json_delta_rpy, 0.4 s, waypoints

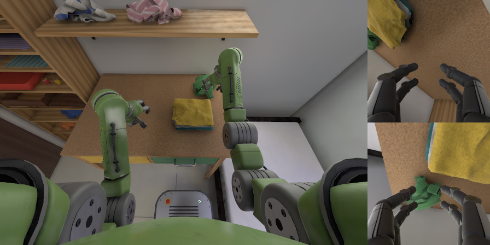R 698 -165 955, 37 9 -92, -24 97 0, 49, tips 18 -33 147, 18 33 147, -18 33 146, -18 -33 146. L 478 209 989, 52 0 -86, -60 71 -36, 44, tips 19 30 146, 18 -30 147, -18 -30 147, -18 30 147. Base. Head 0 57. Camera 103 0 1500, 54 0 -84, 0 -100 0

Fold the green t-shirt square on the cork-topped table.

{"right": {"position": {"x": 26.3, "y": -11.0, "z": -23.4}, "rotation": {"roll": 0.0, "pitch": -1.2, "yaw": 0.9}, "grip": 0.44, "thumb": {"thumb_x": 0.0, "thumb_y": -3.7, "thumb_z": 0.0}, "index": {"index_x": 0.0, "index_y": 4.2, "index_z": 0.0}, "middle": {"middle_x": 0.0, "middle_y": 3.7, "middle_z": 0.0}, "ring": {"ring_x": 0.0, "ring_y": -4.5, "ring_z": 0.0}}, "left": {"position": {"x": 0.2, "y": 0.1, "z": 0.0}, "thumb": {"thumb_x": 0.0, "thumb_y": -0.1, "thumb_z": 0.0}, "index": {"index_x": 0.0, "index_y": -0.2, "index_z": 0.0}, "middle": {"middle_x": 0.0, "middle_y": -0.1, "middle_z": 0.0}, "ring": {"ring_x": 0.0, "ring_y": 0.2, "ring_z": 0.0}}, "base": {"forward": 0.0, "left": -0.1, "turn_left": 0.0}}
